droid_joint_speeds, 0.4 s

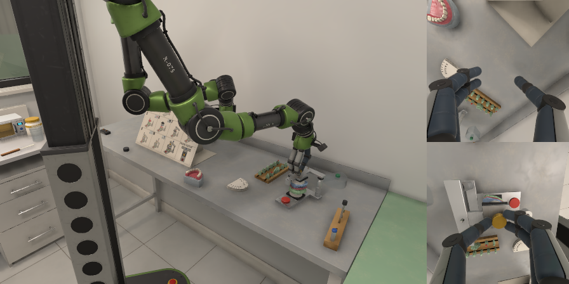R joints -12 21 72 11 -58 160, 629 -88 127, -7 -4 -100, -87 -48 8, 18, tips 0 -18 145, 12 17 147, -12 18 146. L joints -11 -6 110 -40 -95 -105, 439 224 162, 0 0 -100, 34 94 0, 56, tips 0 37 146, 12 -36 146, -12 -36 147. Torso joints 826. Base. Camera 111 -877 639, 22 88 -41, 97 -24 0

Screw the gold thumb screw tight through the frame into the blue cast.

[0.10, 0.11, -0.16, 0.68, -0.42, -1.37, 0.78, 0.000, -0.013, 0.002, 0.000, 0.014, 0.002, 0.000, 0.015, 0.002, 0.00, 0.00, 0.00, 0.00, 0.00, 0.00, 0.55, 0.000, 0.000, 0.000, 0.000, 0.000, 0.000, 0.000, 0.000, 0.000, 0.000, 0.000, 0.000, 0.000]
